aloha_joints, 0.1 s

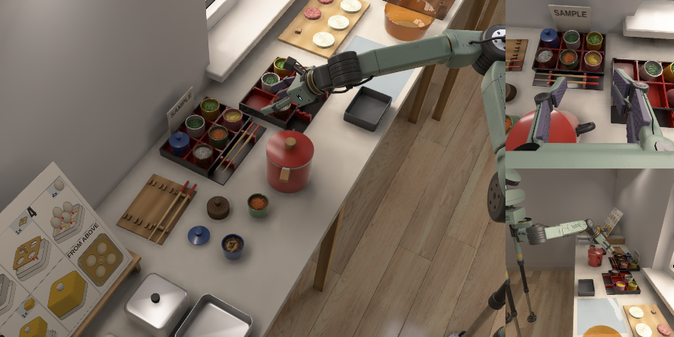R joints 64 105 -86 111 -108 57 52, 848 -36 177, 69 7 -72, 10 -99 0, 69. Torso joints 601. Base. Camera 335 884 1247, 32 -52 -79, -84 -54 1
[1.118, 1.837, -1.504, 1.942, -1.886, 0.992, 0.913, 0.57, 0.601, 0.000, 0.000, 0.000]

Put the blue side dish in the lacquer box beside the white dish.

[1.068, 1.849, -1.492, 1.999, -1.881, 0.993, 0.938, 0.57, 0.601, 0.000, 0.000, 0.000]
